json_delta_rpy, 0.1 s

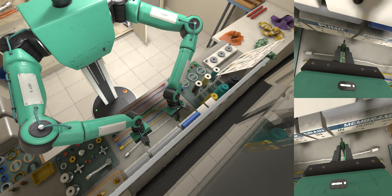R 656 -33 89, 52 -1 -85, -3 -100 0, 15. L 663 217 90, 45 1 -89, 2 -100 0, 15. Base. Camera 756 -107 923, -35 28 -89, 63 78 0

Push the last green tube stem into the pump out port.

{"right": {"position": {"x": 3.7, "y": -3.3, "z": 1.1}, "grip": 0.00}, "left": {"position": {"x": 3.0, "y": 2.5, "z": 1.1}, "rotation": {"roll": -0.5, "pitch": -0.3, "yaw": -0.5}, "grip": 0.00}}
